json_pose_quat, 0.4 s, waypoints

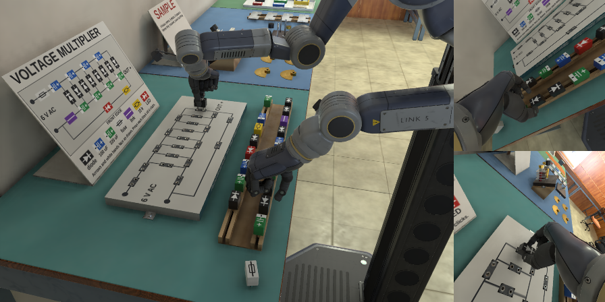R 520 -178 57, 0 -2 -100, 0 -100 2, 6, tips 15 33 124, 15 63 125, 7 45 62, -10 43 56, -22 42 50. L 259 212 65, 0 0 -100, -100 0 0, 21, tips 15 -22 124, 15 -72 125, 6 -44 74, -10 -40 66, -21 -39 60. Base. Camera 199 811 583, 19 -80 -57, -97 -23 0
{"right": {"position": [0.520, -0.178, 0.057], "rotation": [0.009, 1.000, -0.001, -0.002], "gripper": 0.006, "thumb": [0.015, 0.033, 0.124], "index": [0.015, 0.063, 0.125], "middle": [0.007, 0.045, 0.062], "ring": [-0.010, 0.043, 0.056], "little": [-0.022, 0.042, 0.050]}, "left": {"position": [0.259, 0.212, 0.065], "rotation": [0.000, -0.707, 0.707, -0.001], "gripper": 0.021, "thumb": [0.015, -0.022, 0.124], "index": [0.015, -0.072, 0.125], "middle": [0.006, -0.044, 0.074], "ring": [-0.010, -0.040, 0.066], "little": [-0.021, -0.039, 0.060]}, "base": [0.000, 0.000, 0.000]}

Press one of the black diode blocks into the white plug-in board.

{"right": {"position": [0.519, -0.178, 0.046], "rotation": [0.009, 1.000, -0.002, -0.002], "gripper": 0.000, "thumb": [0.016, 0.045, 0.121], "index": [0.017, 0.050, 0.121], "ring": [-0.010, 0.044, 0.056]}}
